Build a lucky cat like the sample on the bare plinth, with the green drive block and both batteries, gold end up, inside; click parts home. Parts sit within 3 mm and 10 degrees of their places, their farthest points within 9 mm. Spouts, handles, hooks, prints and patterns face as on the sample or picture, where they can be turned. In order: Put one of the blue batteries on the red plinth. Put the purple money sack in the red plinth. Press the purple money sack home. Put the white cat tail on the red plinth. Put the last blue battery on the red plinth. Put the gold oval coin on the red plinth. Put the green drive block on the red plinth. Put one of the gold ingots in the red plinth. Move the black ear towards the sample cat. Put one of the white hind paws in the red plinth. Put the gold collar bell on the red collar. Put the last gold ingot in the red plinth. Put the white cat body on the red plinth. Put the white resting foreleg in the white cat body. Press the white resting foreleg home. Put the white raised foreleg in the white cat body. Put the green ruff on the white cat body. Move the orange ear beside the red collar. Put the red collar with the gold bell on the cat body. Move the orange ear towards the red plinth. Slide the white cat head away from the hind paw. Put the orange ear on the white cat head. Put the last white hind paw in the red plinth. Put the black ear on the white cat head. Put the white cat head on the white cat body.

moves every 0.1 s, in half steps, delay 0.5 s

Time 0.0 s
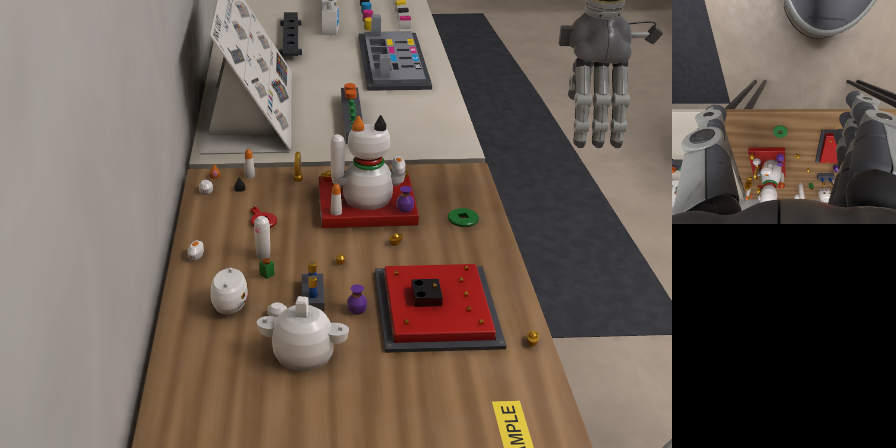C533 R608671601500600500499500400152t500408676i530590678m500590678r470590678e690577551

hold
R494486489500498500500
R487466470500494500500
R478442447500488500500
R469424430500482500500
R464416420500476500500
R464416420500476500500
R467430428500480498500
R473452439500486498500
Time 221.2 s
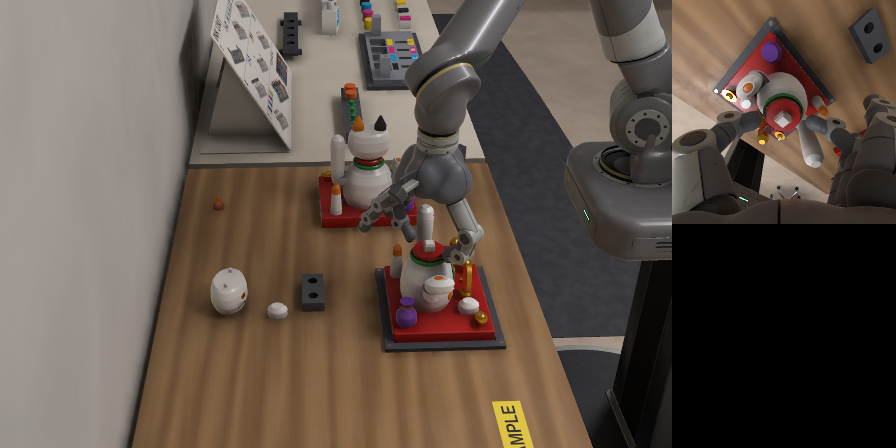C533 R536696536499600502428498569058t500458664i530610668m500539666r470610669e595580599

hold
Ri500501499
hold
R500496500
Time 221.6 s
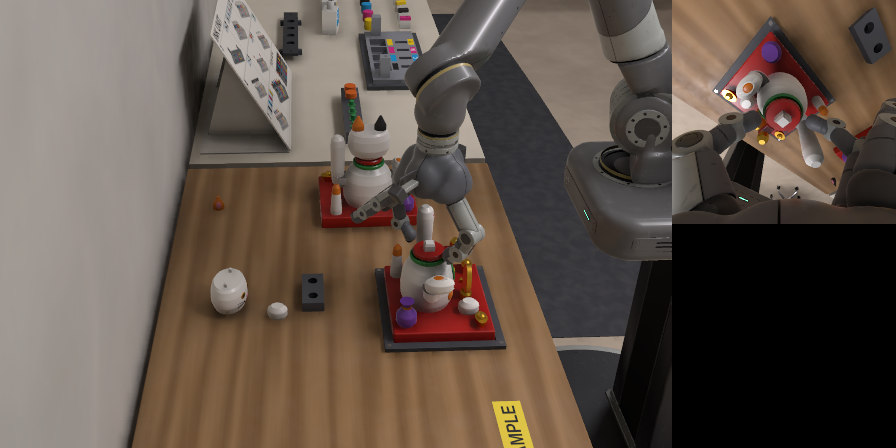C533 R536696536499600502428498569057t500459665i530624658m500539667r470620661e595580599

R500474500
R496454503
R481456511500496500500
R458470518500488500500e482508515
R428490531502472498500
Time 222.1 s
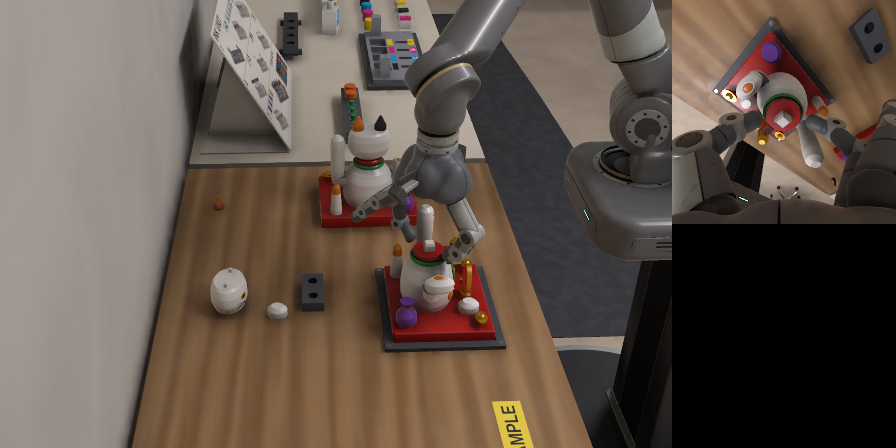C533 R536696536499600502428498569057t500459664i530624657m500539667r470625657e595580599

R407504542502454498500
R398514548504436497500
R396518550504424499500
R396520552504420499500
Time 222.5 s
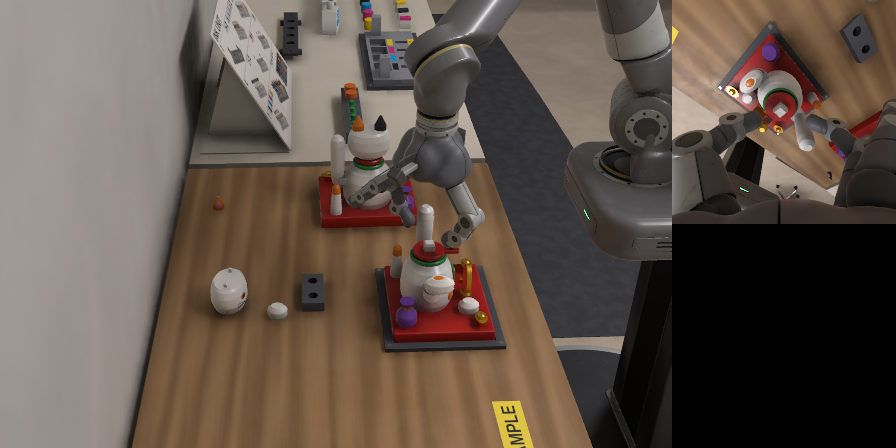C533 R535690536499600502428498569057t500459664i530625657m500539667r470625657e598579599

R399518557504420501500e438550531
R406518559505420503500e448548534
R408518562505422503500
R411518566505422503500
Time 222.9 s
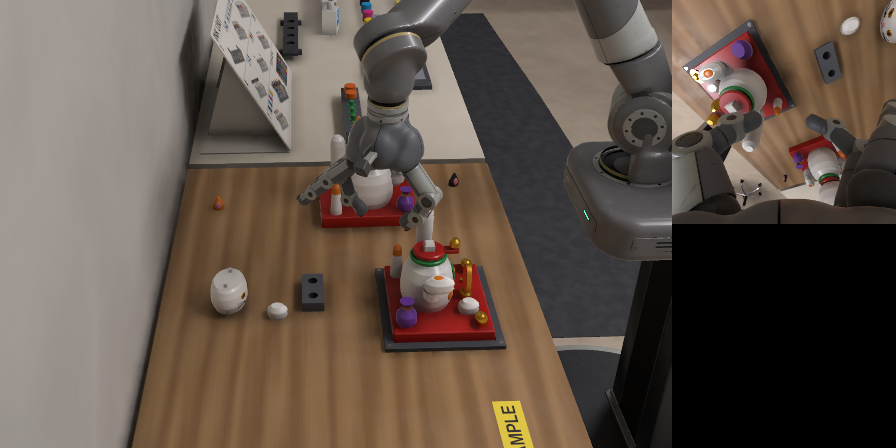C533 R516689545500600503408498540057t500459664i530625657m500539667r470625657e585586605

R415518569503422504500
R420516573503424504500e467544537
R422516574503426504500e468550543
R428518573503426504500e474546540
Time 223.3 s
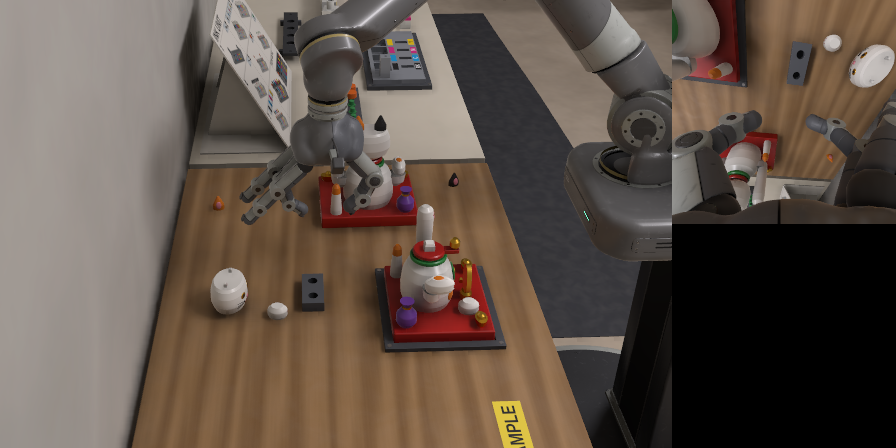C533 R493693558497600505402498479057t500459664i530625657m500539667r470625657e571597612

R433518577503428506500e479542537
R437516578501430506500e481542535
R443516577501434504500e482546531
R445520577501436504500e480550527
